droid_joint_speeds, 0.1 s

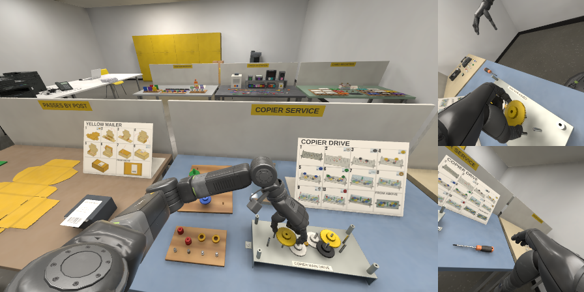R joints -31 63 45 131 57 -52 22, 406 -413 221, 42 2 -91, 91 4 42, 96, tips 15 -12 123, 21 106 124, 4 106 125, -13 107 122, -28 104 102. L joints 55 36 -52 106 82 -77 -29, 418 71 117, 0 0 -100, -9 100 0, 33, tips 16 -14 124, 15 -78 125, 6 -45 63, -10 -43 56, -22 -42 51. Torso joints 296. Base. Head 38 30. Camera 81 54 609, 66 53 -52, 62 -79 -2

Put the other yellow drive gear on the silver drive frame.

[0.00, 0.00, 0.00, 0.00, 0.00, 0.00, 0.00, 0.00, 0.000, 0.000, 0.000, 0.000, 0.000, 0.000, 0.000, 0.000, 0.000, 0.000, 0.000, 0.000, 0.000, 0.000, 0.000, -0.15, 0.00, -0.05, -0.04, -0.11, 0.12, -0.10, 0.82, 0.000, 0.000, 0.000, 0.000, 0.000, 0.000, 0.000, 0.000, 0.000, 0.000, 0.000, 0.000, 0.000, 0.000, 0.000, 0.000, 0.000, 0.000, 0.00, 0.00, 0.00]
